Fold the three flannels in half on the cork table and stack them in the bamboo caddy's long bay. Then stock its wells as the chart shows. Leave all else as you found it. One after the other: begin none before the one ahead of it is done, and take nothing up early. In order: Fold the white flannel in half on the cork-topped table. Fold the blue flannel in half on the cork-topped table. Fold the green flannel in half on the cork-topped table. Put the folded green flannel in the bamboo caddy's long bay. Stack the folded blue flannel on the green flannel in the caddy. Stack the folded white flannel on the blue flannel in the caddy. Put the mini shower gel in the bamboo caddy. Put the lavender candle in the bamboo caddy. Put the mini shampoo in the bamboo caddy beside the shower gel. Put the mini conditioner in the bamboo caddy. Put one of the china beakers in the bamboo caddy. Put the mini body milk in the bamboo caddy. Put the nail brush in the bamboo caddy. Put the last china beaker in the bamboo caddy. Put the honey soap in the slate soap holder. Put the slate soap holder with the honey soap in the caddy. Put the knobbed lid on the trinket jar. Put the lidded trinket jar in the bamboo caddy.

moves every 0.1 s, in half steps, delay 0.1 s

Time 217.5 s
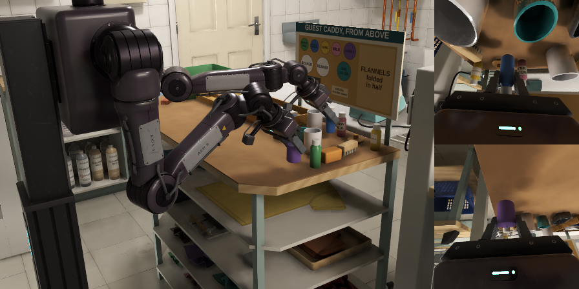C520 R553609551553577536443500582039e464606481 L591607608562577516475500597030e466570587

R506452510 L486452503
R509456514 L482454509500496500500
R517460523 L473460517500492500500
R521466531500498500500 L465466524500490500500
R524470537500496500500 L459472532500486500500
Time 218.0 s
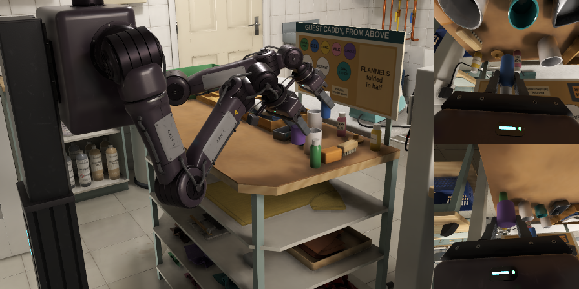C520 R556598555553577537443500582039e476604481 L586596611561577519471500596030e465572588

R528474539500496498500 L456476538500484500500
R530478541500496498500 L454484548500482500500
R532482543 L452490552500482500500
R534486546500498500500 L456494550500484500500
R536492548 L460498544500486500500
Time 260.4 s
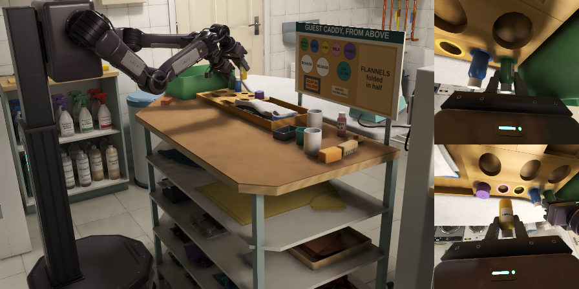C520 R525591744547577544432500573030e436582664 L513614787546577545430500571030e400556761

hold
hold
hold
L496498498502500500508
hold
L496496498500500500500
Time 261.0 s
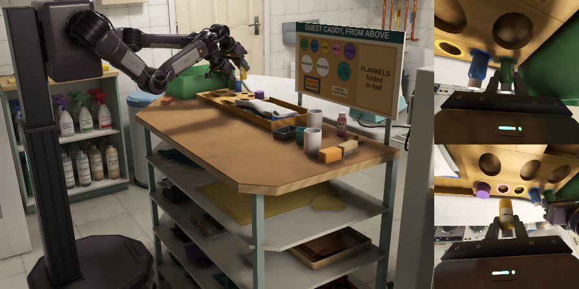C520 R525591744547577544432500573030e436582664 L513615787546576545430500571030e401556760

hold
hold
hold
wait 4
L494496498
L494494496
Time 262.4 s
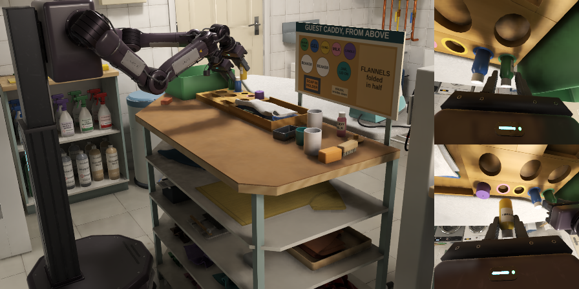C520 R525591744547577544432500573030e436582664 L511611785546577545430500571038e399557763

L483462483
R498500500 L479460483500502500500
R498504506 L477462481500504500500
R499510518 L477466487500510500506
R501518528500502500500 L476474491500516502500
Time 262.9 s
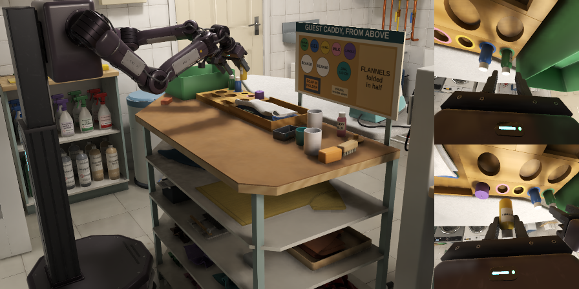C520 R525592746547577544432500573030e436581665 L506600781548576543433500574038e395557768

R500524540 L474480493500522502511
R500528548500502498500 L474484495500526500500
R500530546 L474488497500528500508
R502530540502502498500 L472488497500528500500
R501528530 L474486495500526500506
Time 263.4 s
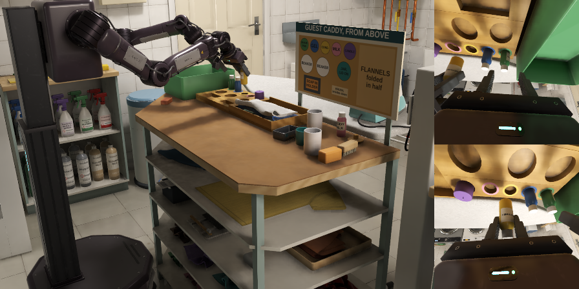C520 R527600759548576543433500574030e438575670 L499596780557576531453500588054e386558777

R499524520500502500500 L478488495500524500500
R500520508 L482492495500518500500
R500520500 L488494495500512500500
R500518498 L494496496
R500514496 L496496498500502500500
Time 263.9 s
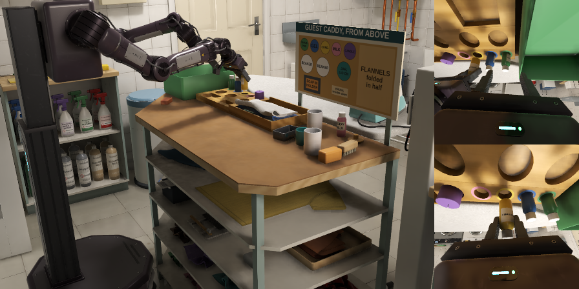C520 R527607762549576542434501575030e438572672 L495594780561576522466500594060e380559781

R498510496
R498506496
hold
R498498496
L500498496
hold
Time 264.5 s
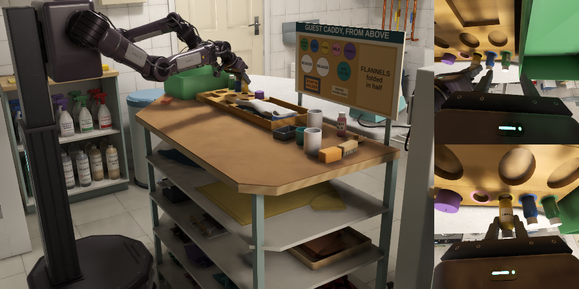C520 R527609762549576542434500575030e438573672 L495594780561576522467500594060e380559781

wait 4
L500498498
hold
L498498496
hold
hold
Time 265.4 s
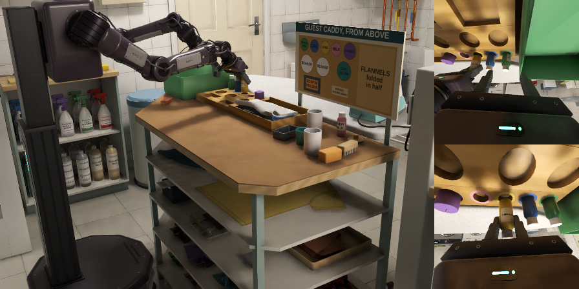C520 R527609762549576542434500575030e438573672 L495594780561576522467500594060e380559781

hold
R498500496
R498502496
R496502496
R496504496
R498506496
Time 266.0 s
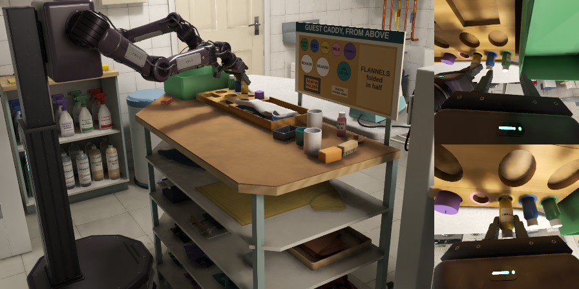C520 R527610762549576542434500575030e438573672 L495594780561576522467500594060e380559781

R498506496
R498504496
R498506496
R498504496
R498502496
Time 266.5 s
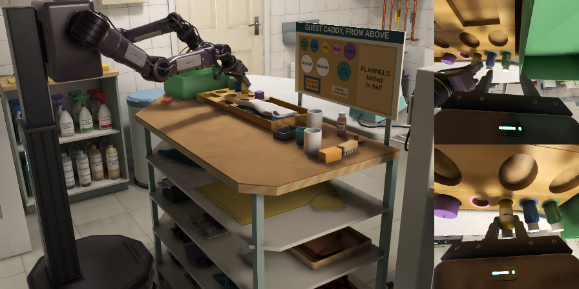C520 R527613762549576542434500575030e438573672 L495594780561576522467500594060e380559781

hold
hold
hold
R496498496
hold
R498502496
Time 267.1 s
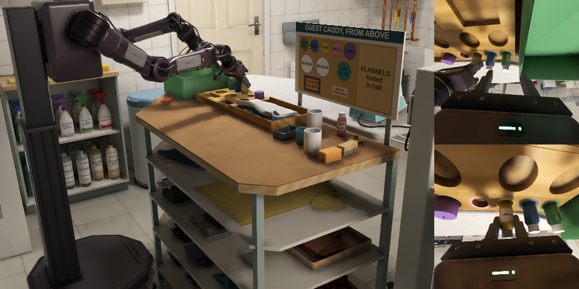C520 R527613762549576542434500575030e438573672 L495594780561576522467500594060e380559781

R498504496
R498504496
R498504496
R498504496
R498504496
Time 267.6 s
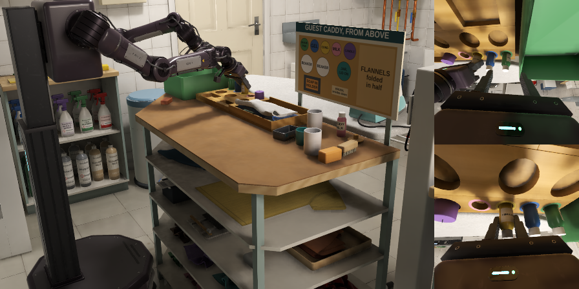C520 R527615763549576542434500575030e438573672 L495594780561576522467500594060e380559781

hold
hold
hold
R496498496500500500508
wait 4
R498498496
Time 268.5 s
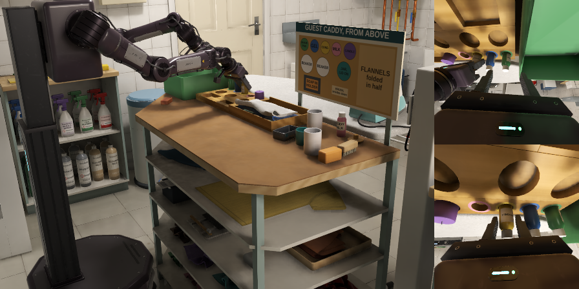C520 R527616763549576542434501575038e438573672 L495594780561576522467500594060e380559781

hold
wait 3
R498496494
R496494494
R494490492
R492486492
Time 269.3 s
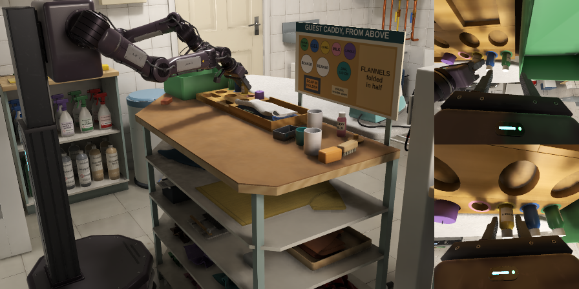C520 R527615762549576542434500575038e438573672 L495594780561576522467500594060e380559781

R490480490
R489474487
R487470485
R485468483
R487464479500498500500 L500498496
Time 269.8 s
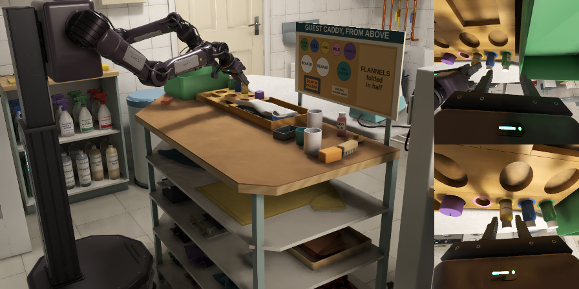C520 R524608760549576542434501575038e436578670 L495594780561576522467500594060e380559781

R491464476500496500500 L500498494500502500500
R502466466500492500507 L502498490500506500503
R510472454500488500500 L505500486500508500500
R518478449502484500514 L509500480500510500505
R522484447502482502500 L509500476500512500500
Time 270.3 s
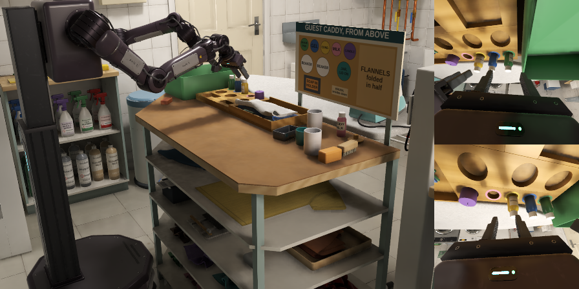C520 R525600750545576547427500568038e435582666 L497595778562577518472500596060e381559780

R518488457500486502500 L509500476500512500507
R511492470500490500500 L511502476500512500500
R505494484 L511502476500514500500
L509500478500514500500
R498498498 L507500478500512500504
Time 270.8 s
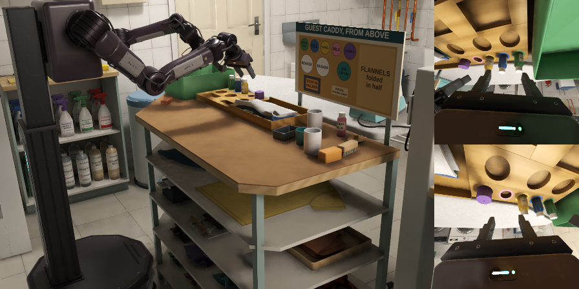C520 R528598743540576551422500562052e435582665 L500595772563577510484500599067e383558779

L509502476500512500500
L509502476500514500503
L509500478500514500500
L507500480500512500500e512490495
L507500480500510500500
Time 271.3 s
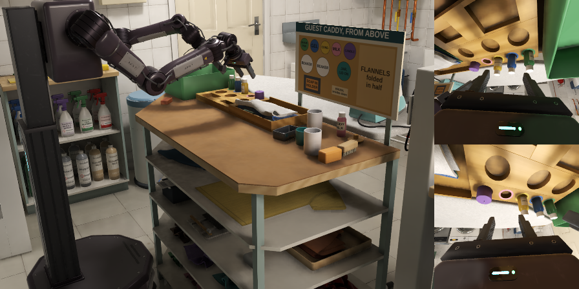C520 R528598743540576551422500562052e435582665 L503596766564577502496500600074e385557777

L505500484500508500500
L503500488500506498500
L500498494500502498503
L498498496
hold
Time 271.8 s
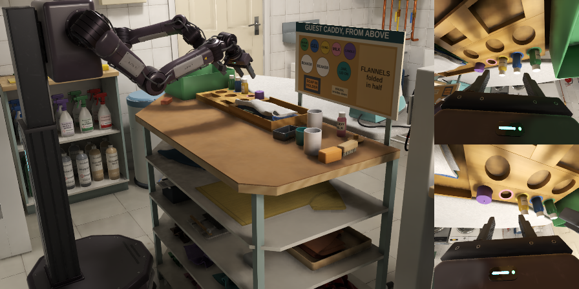C520 R528598743540576551422500562052e435582665 L504597764564576500501500600074e386557777

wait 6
R498498500
hold
hold
hold
B500499500
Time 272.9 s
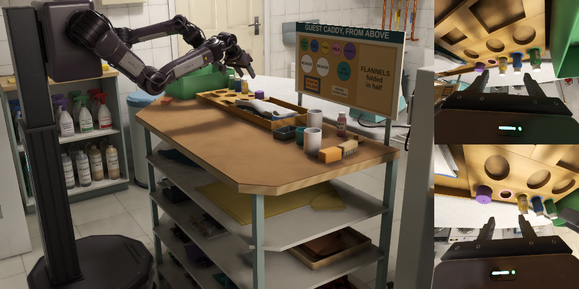C520 R528598744540576551422500562052e435582665 L504597764564576500500500600077e386557777

B500494500
B500486500
B500478500
B499471500
B499465500
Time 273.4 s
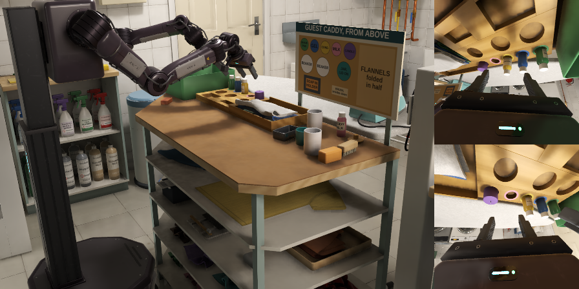C520 R532598738540576550422500562052e438582660 L507597758565576499501500600077e389557772

B499459500
B500454500
B500448500
B499444500
B499440500
